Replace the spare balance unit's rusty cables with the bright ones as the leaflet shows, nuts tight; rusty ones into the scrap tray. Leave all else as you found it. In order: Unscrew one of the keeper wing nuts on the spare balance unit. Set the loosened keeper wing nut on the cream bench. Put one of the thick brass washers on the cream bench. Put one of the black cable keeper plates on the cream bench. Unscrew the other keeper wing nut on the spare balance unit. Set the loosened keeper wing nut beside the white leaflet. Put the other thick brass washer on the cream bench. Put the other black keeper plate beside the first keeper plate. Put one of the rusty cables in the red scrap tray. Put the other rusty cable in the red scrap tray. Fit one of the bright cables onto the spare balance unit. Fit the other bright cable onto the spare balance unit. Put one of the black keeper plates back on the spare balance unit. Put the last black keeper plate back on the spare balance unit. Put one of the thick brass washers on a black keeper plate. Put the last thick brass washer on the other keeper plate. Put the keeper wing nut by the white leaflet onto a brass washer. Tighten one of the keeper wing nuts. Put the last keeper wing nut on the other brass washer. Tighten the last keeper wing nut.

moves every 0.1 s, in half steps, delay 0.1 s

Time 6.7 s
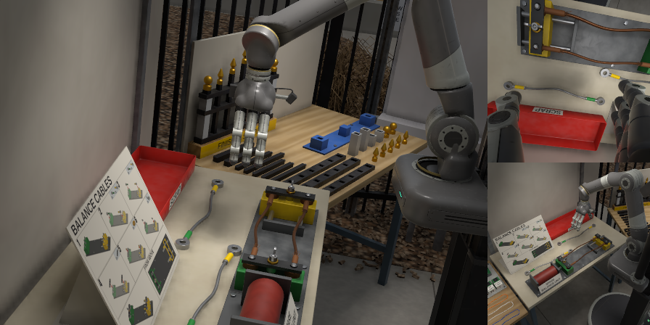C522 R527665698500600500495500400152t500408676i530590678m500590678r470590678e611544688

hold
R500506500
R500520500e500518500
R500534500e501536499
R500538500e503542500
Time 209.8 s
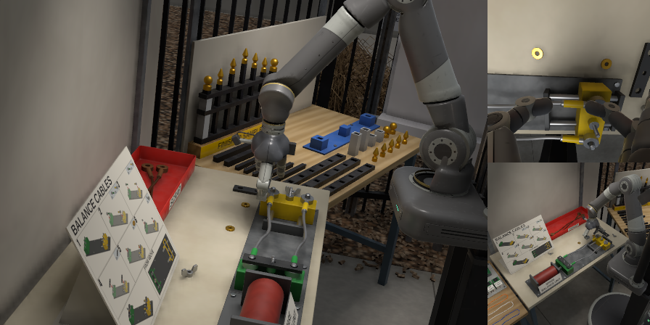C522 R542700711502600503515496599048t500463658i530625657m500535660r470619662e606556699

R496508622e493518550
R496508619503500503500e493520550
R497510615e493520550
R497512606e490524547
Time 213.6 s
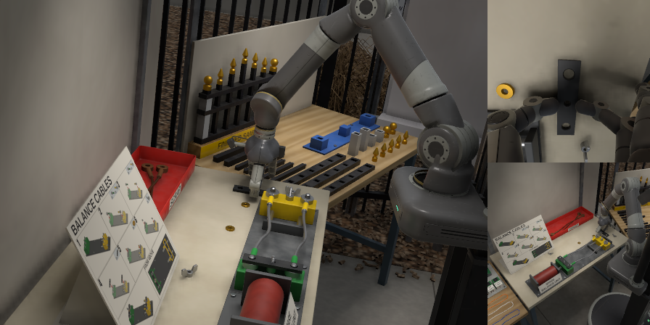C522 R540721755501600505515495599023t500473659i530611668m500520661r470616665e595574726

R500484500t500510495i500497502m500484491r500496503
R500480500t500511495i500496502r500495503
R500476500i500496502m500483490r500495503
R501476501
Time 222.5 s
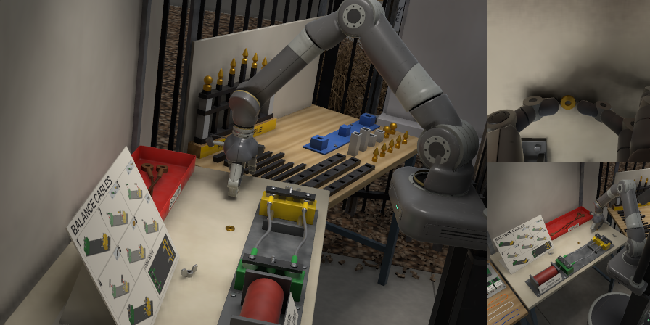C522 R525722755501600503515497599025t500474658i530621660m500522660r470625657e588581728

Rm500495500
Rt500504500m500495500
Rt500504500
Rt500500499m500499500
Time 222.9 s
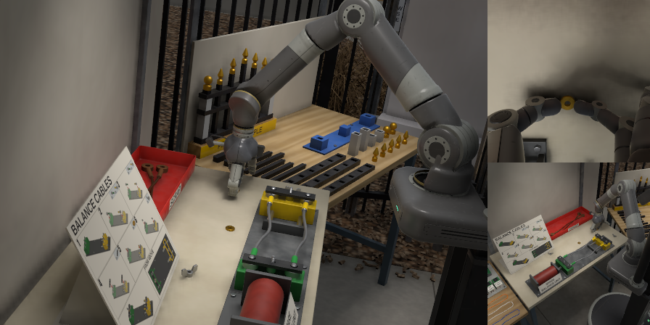C522 R525722755500600503515496599017t500477658i530621660m500517660r470625657e588581728

R500500500t500502498i500502498m500495497r500498502
R500500500i500501499r500497503
R500498500t500504499i500499500m500494498r500496504
Rm500494498r500496503
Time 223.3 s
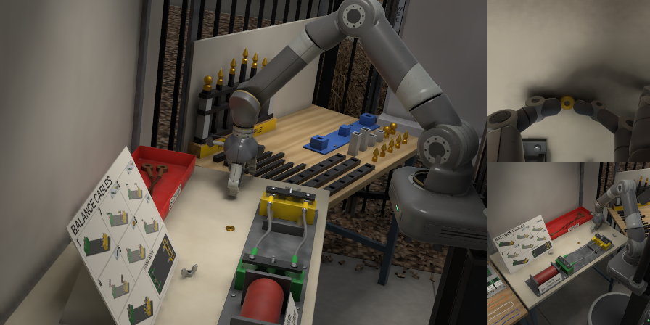C522 R525722755500600503515496599017t500477658i530619662m500517660r470623659e588581728

R500496500t500505498i500499500m500493497r500496503
Rt500505498i500501499m500492497r500497502
R500496500t500506497i500502498m500491496
R500494500i500503498r500502499
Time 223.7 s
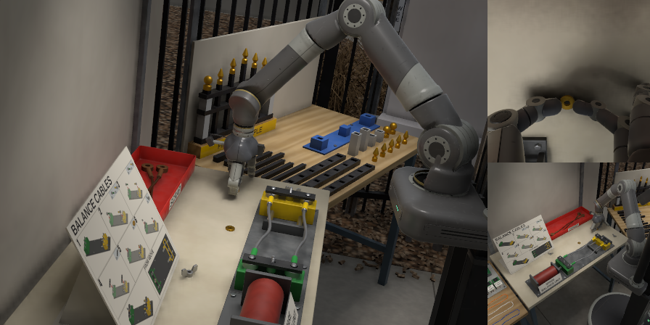C522 R525721755500600504515496599015t500477658i530613667m500516660r470614666e588581728

R500490500t500508497i500503498m500490495r500503498
R500486500
R501480499t500509496i500500499m500488494r500499500
R501478499
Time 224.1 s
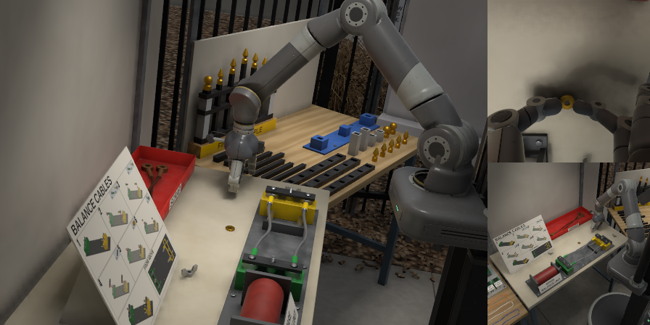C522 R525719755500600504515496599015t500478659i530615665m500516660r470615665e589579727

R500478500t500509495i500498501m500486493r500498501
R499484501t500510494i500492505m500486492r500493504
R499490501m500485492r500492505
R500494500t500511494i500492505m500484491r500492505
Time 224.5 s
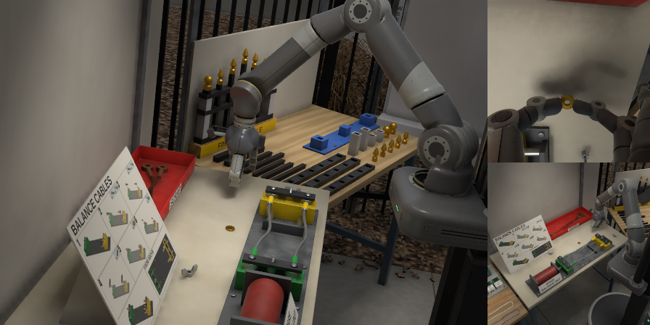C522 R525715755500600504515496599015t500478659i530612667m500516660r470612667e591577726

Ri500493504m500483491r500492505
Rt500512493i500493504m500483490r500493504
hold
R500498500i500495503m500482490r500496502
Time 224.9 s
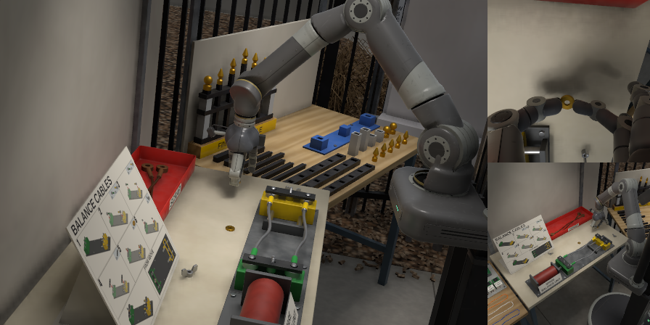C522 R525714755500600503515496599015t500478659i530601673m500516660r470601674e591577726

R503482497i500496502r500496502
R507464493
R523456477
R539456462499500499500i500498500r500498501
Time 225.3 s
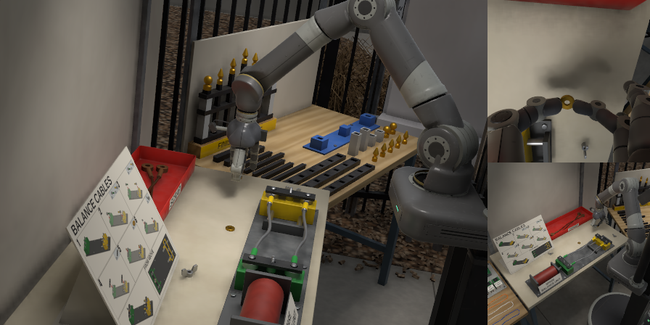C522 R526710754500600504515496599015t500478659i530597676m500516660r470597675e593574724

R558460444497500497500
R569464431496500499500e556446464
R576466426496500499500e563448459
R580468424e562452451
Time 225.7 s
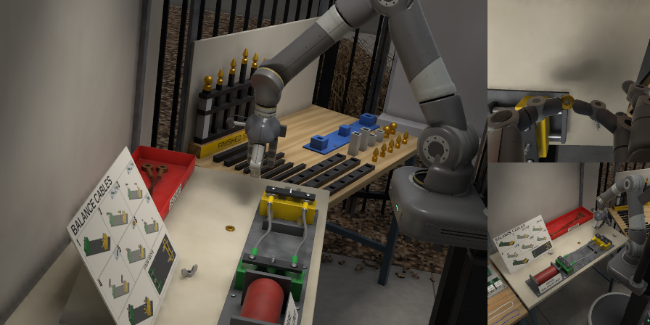C522 R540700740500600502515498599015t500478659i530595676m500516660r470596676e604563716

R575470427497500497500
R568472432496500496500
R558482444
R544494456497500497500
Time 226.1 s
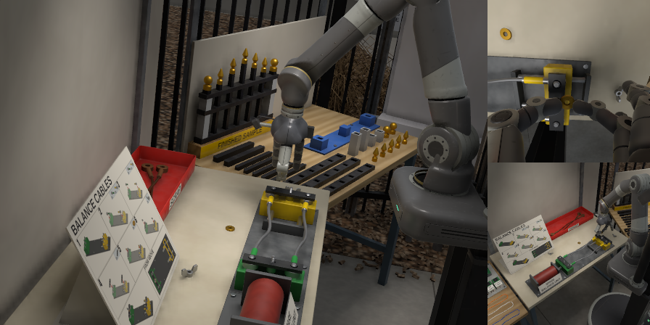C522 R556694725501600500515499599015t500478659i530595676m500516660r470596676e618553705

R524510473
R509520490
R501516499
R500504500499500499500
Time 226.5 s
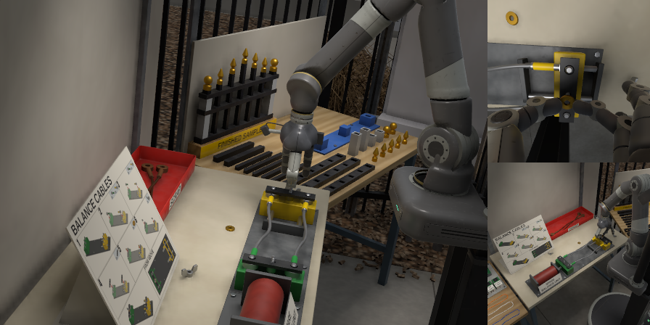C522 R561696720502600499515500599015t500478659i530595676m500516660r470596676e621551701

hold
hold
R499502501
R500504503
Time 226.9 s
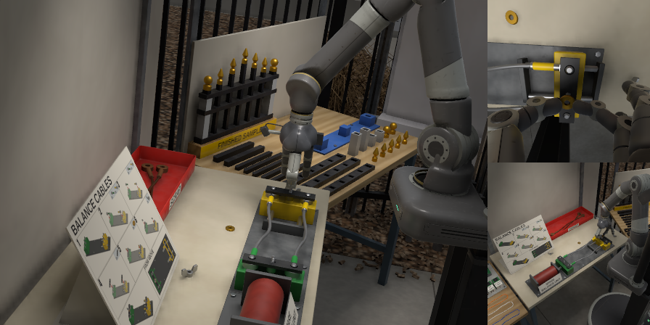C522 R561696720503600499515501599015t500478659i530595676m500516660r470596676e620551702

R500506503
R500508500
R500508500501500501500
R500508500
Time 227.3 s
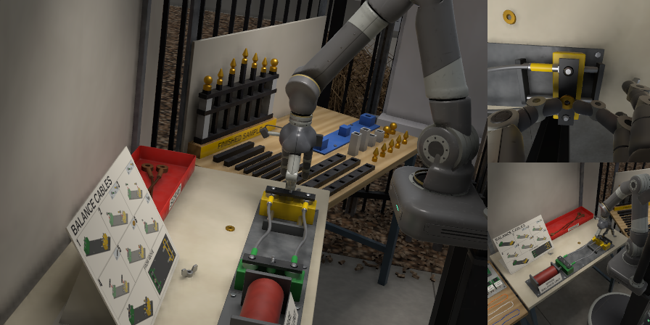C522 R561698720503600499515501599015t500478659i530595676m500516660r470596676e619552703

R500508500
R500510500
R500510500
R500510500
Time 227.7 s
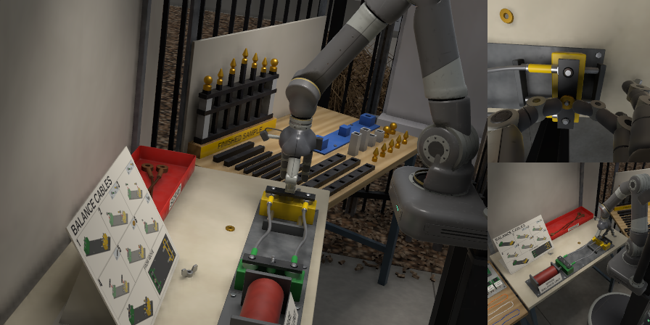C522 R561700720502600500515500599015t500478659i530595676m500516660r470596676e618552703

R500506500
R500504500
hold
hold
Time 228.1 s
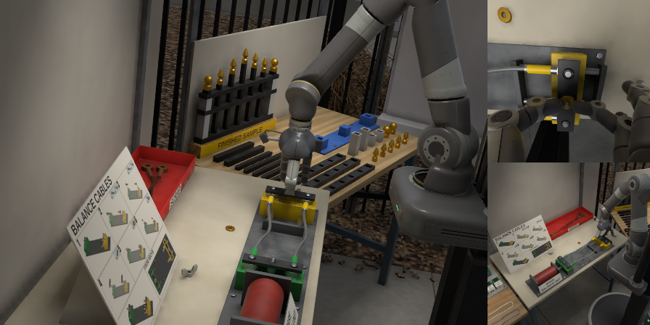C522 R561701720502600500515500599015t500478659i530595676m500516660r470596676e617553704

hold
Rt500507497m500491496
Rt500500499m500499500
Rt500498500m500501500
Rt500497500m500503500
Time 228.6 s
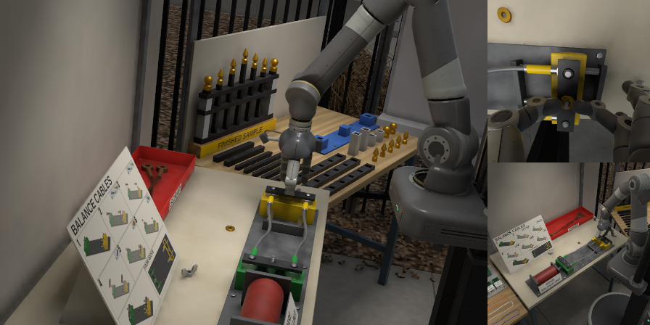C522 R561701720502600500515500599015t500478659i530595676m500516661r470596676e617553704

Rt500495500m500505500
Rt500490500i500513493m500512500r500513493
Rt500489500i500517491m500514499r500517490
Rt500492500i500521487r500517490
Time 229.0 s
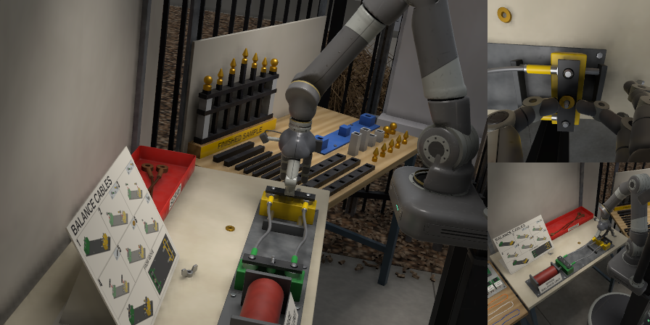C522 R561701720502600500515500599024t500473659i530597675m500521661r470598675e617553704

Ri500517488m500506500r500516489
Ri500513490r500513490
Rt500500499i500509494r500509492
Ri500504497r500505496
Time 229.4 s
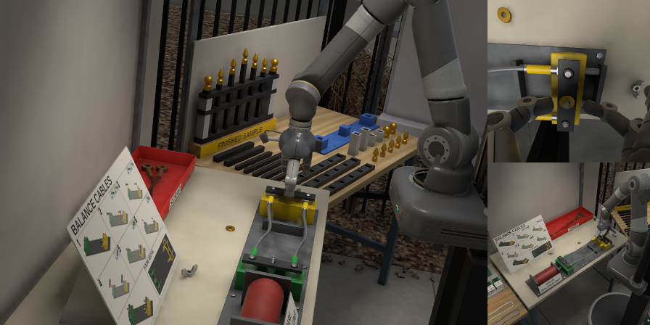C522 R561701720502600500515500599043t500465659i530620661m500532660r470620661e617553704

Ri500502499r500505496
Rr500503497
Rr500503497
hold
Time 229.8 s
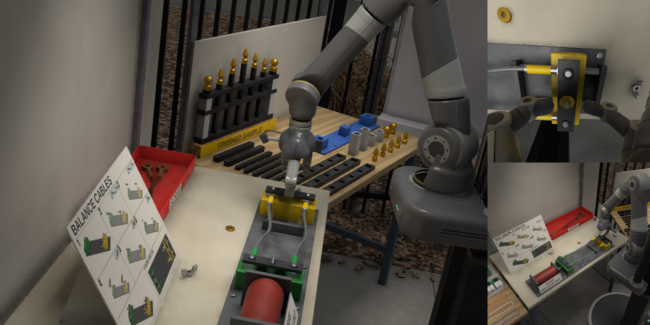C522 R561701720502600500515500599043t500466658i530625657m500532660r470623658e617553704

R500490500
R500472500
R488464492
R469468478
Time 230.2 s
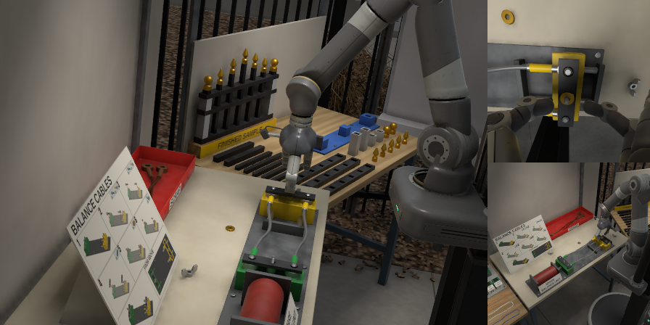C522 R561697720502600500516500599043t500466658i530625657m500532660r470624657e619552703

R445488462500500500500
R425510449503500500500
R413526442
R407530436501500501500e425534506
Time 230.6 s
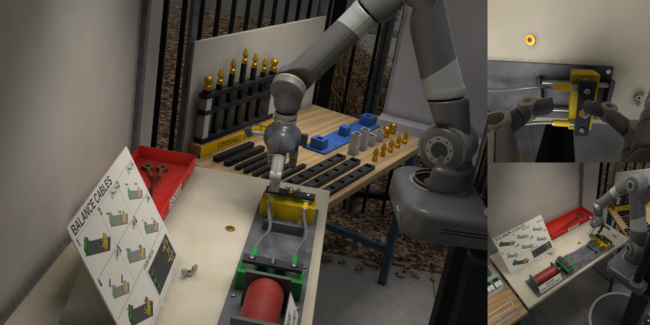C522 R547696711502600501515499599043t500466658i530625657m500532660r470624657e614553701

R411528437503500503500e429536499
R416528441
R430532452502500504500
R451540468
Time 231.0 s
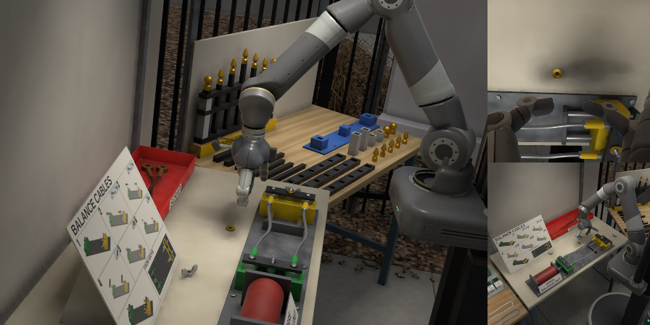C522 R528703697502600503516497599043t500466658i530624657m500532660r470624657e597562700

R472540480
R488534492
R499522499
hold
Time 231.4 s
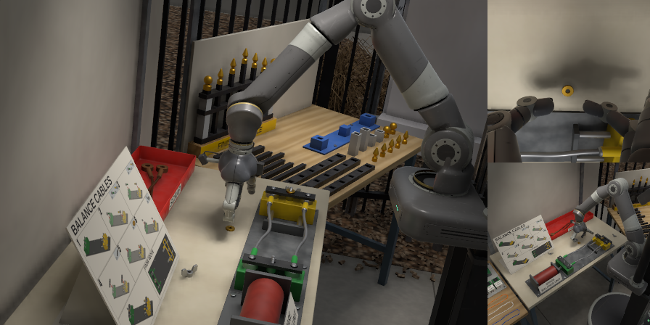C522 R522711693501600503516497599043t500466658i530624657m500532660r470624657e587568699

R500500500
hold
R500500500
R501506501t500506500m500495500
R501518501
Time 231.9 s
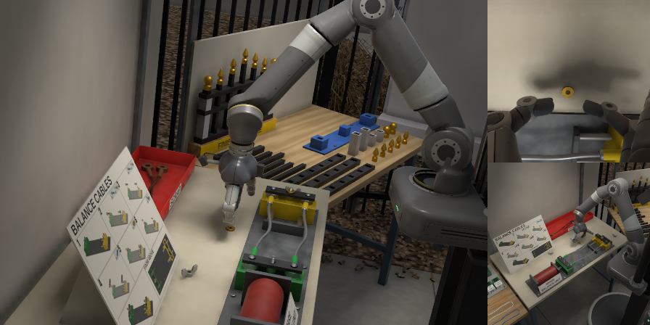C522 R522712693501600503516497599043t500466658i530624657m500532660r470624657e587568699

R500530500m500495500
R500536500t500504500m500495500
R500534500m500495500
R500528500t500503500m500495500
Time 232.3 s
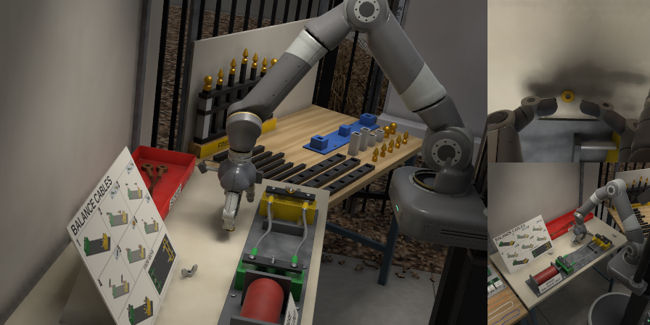C522 R522718693501600503516497599032t500471658i530624657m500526660r470624657e583571699

R500518500t500503500m500495500
R501510501t500503500m500495500
Rt500504500m500495500
R500500500t500504500m500495500
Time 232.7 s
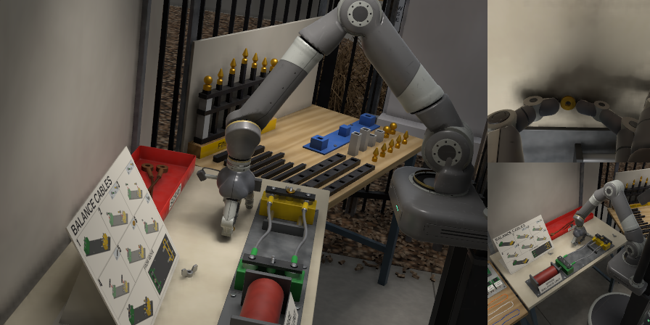C522 R523722693501600503516497599023t500474658i530624657m500520660r470624657e581574699

Rt500504500m500495500
Rt500504500m500495500
Rt500501499m500496498
R500500500t500502498i500498502m500495497r500496503
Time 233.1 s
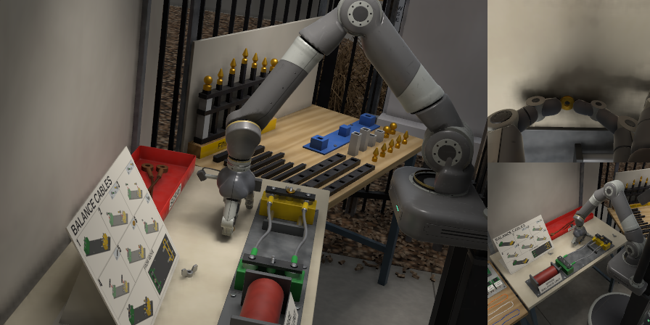C522 R523722693500600503516497599016t500477659i530624657m500517661r470624657e581574699

R500500500t500504498i500496503m500493497r500494505
Rt500504498i500496503r500494505
R500498500t500505498i500497503m500493497r500495504
R500498500i500493505m500492496r500494505
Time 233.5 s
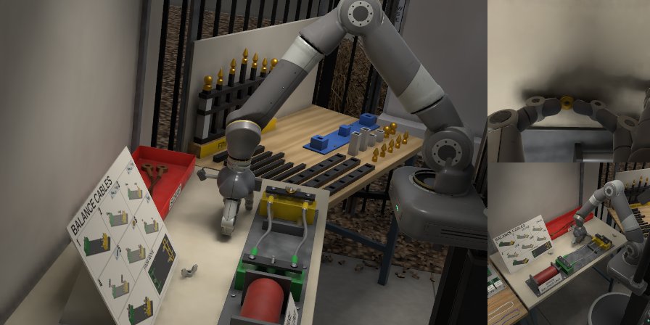C522 R523722693500600503516497599015t500477658i530620660m500516660r470619661e581574699

R500498500t500506497i500492506m500491496r500494505
R500496500t500507497i500494504m500490495r500494504
R500494500i500494504
R500492500t500508496i500495504m500489494
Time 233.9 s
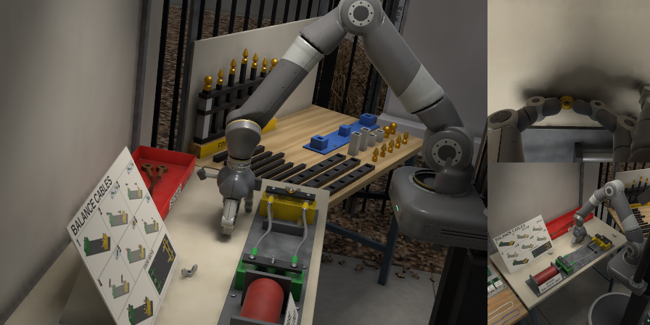C522 R522721693500600503516497599015t500477659i530614666m500515661r470613667e581573699

R500488500i500494504m500488494r500496502
R501482501i500495503m500487493r500495503e510492504
R501480501e512490505
R500478500t500510495i500496502m500486492r500496503e511490502
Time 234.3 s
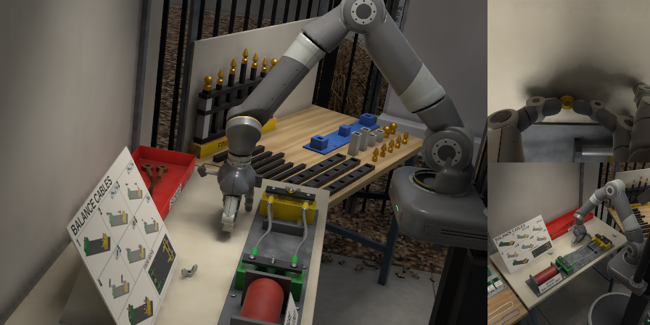C522 R523719693500600503516497599015t500477659i530607670m500516661r470608669e583572699

R499482499i500496502m500485492r500496503e510492498
R500486500e507494498
R500492500t500511494i500496502m500484491r500496502e504496501
R500496500e501498501
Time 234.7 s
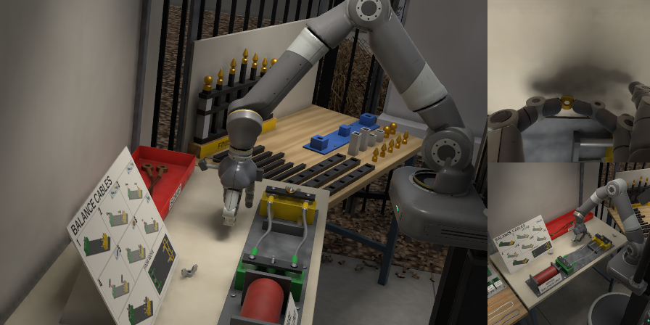C522 R523715693500600503516497599015t500477659i530603672m500516661r470603672e585570699

Rt500512494i500496502m500482490r500497501
Rt500512493i500496502m500482489r500496502
Ri500496502r500495502
R500490500
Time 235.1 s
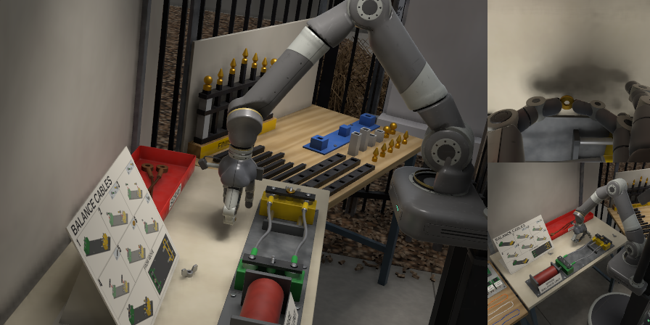C522 R523714693500600503516497599015t500477659i530598674m500516661r470599674e586569699

R501472499i500497501
R506456487
R510444471
R516448445
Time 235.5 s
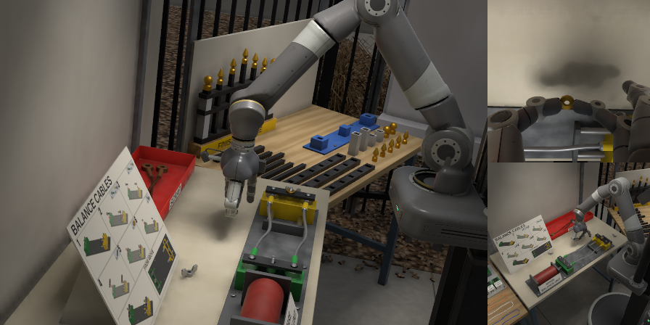C522 R523707691500600503516497599015t500477659i530595676m500516661r470595676e589566698

R526462416
R532474397499500499500e525480463
R533480390e521484465
R532484392497500500500e516488461
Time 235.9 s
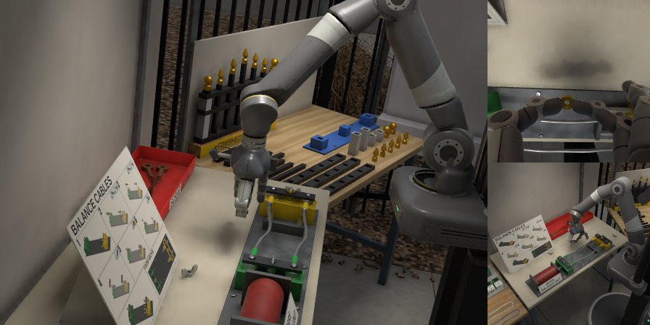C522 R530699672500600503516498599015t500477659i530595676m500516661r470595676e596560690

R533486390e513490461
R534484389e512492462
R534484389497500500500
R533486393
